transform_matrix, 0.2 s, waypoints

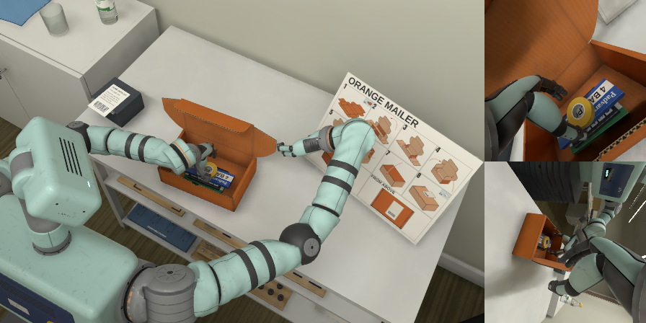R 617 -273 959, 45 55 -71, -77 64 0, 37, tips 13 15 104, 18 64 106, 3 64 106. L 529 -53 826, 2 0 -100, -100 -3 -2, 67, tips 13 0 105, 18 -79 105, 3 -79 105. Base. Camera -96 -485 1989, 49 25 -84, 45 -89 0
right matrix: -0.455 -0.767 0.452 0.617 -0.539 0.642 0.546 -0.273 -0.709 0.005 -0.705 0.959; gripper: 0.037; thumb: 0.013 0.015 0.104; index: 0.018 0.064 0.106; middle: 0.003 0.064 0.106
left matrix: 0.029 -0.999 0.024 0.529 -1.000 -0.029 -0.002 -0.053 0.003 -0.024 -1.000 0.826; gripper: 0.067; thumb: 0.013 0.000 0.105; index: 0.018 -0.079 0.105; middle: 0.003 -0.079 0.105
base: 0.000 0.000 0.000

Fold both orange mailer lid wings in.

right matrix: -0.458 -0.765 0.453 0.616 -0.538 0.644 0.544 -0.273 -0.707 0.006 -0.707 0.960; index: 0.018 0.064 0.105; middle: 0.003 0.064 0.105
left matrix: -0.402 -0.891 0.213 0.505 -0.908 0.418 0.032 -0.011 -0.117 -0.180 -0.977 0.905; gripper: 0.040; thumb: 0.012 -0.014 0.105; index: 0.018 -0.065 0.105; middle: 0.003 -0.065 0.105
